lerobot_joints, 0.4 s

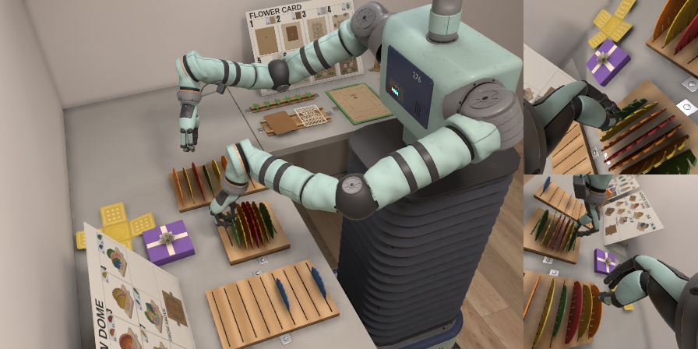R joints 49 32 -8 77 95 -106 -3, 583 -218 172, 0 -1 -100, 54 84 -1, 16, tips 12 25 105, 17 54 105, 4 54 105. L joints 73 17 -67 66 77 -93 96, 547 -10 71, -29 -2 -96, -95 -9 29, 0, tips 12 -31 105, 18 -43 106, 4 -44 105. Torso joints 282. Base. Camera 721 828 972, -22 -72 -66, -94 33 -4
{"right_j1.pos": 49.1, "right_j2.pos": 32.0, "right_j3.pos": -8.0, "right_j4.pos": 77.3, "right_j5.pos": 95.0, "right_j6.pos": -106.5, "right_j7.pos": -3.1, "right_grip.pos": 20, "right_thumb_x.pos": 12.5, "right_thumb_y.pos": 25.1, "right_thumb_z.pos": 104.8, "right_index_x.pos": 17.3, "right_index_y.pos": 53.9, "right_index_z.pos": 105.1, "right_middle_x.pos": 3.7, "right_middle_y.pos": 53.7, "right_middle_z.pos": 104.8, "left_j1.pos": 72.5, "left_j2.pos": 17.0, "left_j3.pos": -66.6, "left_j4.pos": 66.0, "left_j5.pos": 77.2, "left_j6.pos": -93.1, "left_j7.pos": 96.2, "left_grip.pos": 0, "left_thumb_x.pos": 12.1, "left_thumb_y.pos": -31.3, "left_thumb_z.pos": 104.8, "left_index_x.pos": 18.0, "left_index_y.pos": -43.3, "left_index_z.pos": 105.6, "left_middle_x.pos": 4.0, "left_middle_y.pos": -44.5, "left_middle_z.pos": 104.7, "t1.pos": 281.8, "forward.pos": 0.0, "left.pos": 0.0, "turn_left.pos": 0.0}

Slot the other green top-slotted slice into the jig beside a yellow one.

{"right_j1.pos": 49.1, "right_j2.pos": 32.0, "right_j3.pos": -8.0, "right_j4.pos": 77.4, "right_j5.pos": 95.0, "right_j6.pos": -106.5, "right_j7.pos": -3.0, "right_grip.pos": 21, "right_thumb_x.pos": 12.4, "right_thumb_y.pos": 24.8, "right_thumb_z.pos": 104.8, "right_index_x.pos": 17.3, "right_index_y.pos": 53.8, "right_index_z.pos": 105.1, "right_middle_x.pos": 3.7, "right_middle_y.pos": 53.1, "right_middle_z.pos": 104.8, "left_j1.pos": 73.8, "left_j2.pos": 17.3, "left_j3.pos": -65.8, "left_j4.pos": 66.0, "left_j5.pos": 78.7, "left_j6.pos": -94.6, "left_j7.pos": 96.3, "left_grip.pos": 10, "left_thumb_x.pos": 12.1, "left_thumb_y.pos": -26.8, "left_thumb_z.pos": 104.8, "left_index_x.pos": 18.0, "left_index_y.pos": -49.1, "left_index_z.pos": 105.5, "left_middle_x.pos": 4.0, "left_middle_y.pos": -49.4, "left_middle_z.pos": 104.6, "t1.pos": 281.8, "forward.pos": 0.2, "left.pos": -0.1, "turn_left.pos": 0.0}
